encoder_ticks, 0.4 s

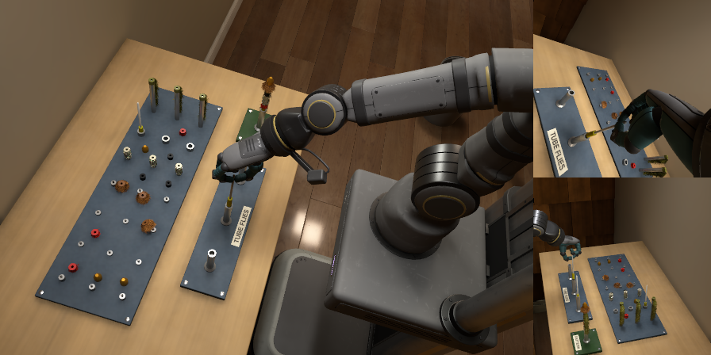R joints 2 -17 9 141 39 18 -53, 402 81 155, 10 -4 -99, 90 43 8, 0, tips 15 32 90, 16 44 92, 6 37 56. Torso joints 508. Base. Camera 345 479 802, 0 -55 -84, -95 -25 16
2073,1860,2146,3649,2486,2256,1447,0,15,32,90,16,44,92,6,37,56,508,0,0,2048

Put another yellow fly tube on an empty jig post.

2063,1869,2138,3652,2498,2245,1434,0,15,34,89,17,40,90,6,37,56,508,0,0,2048
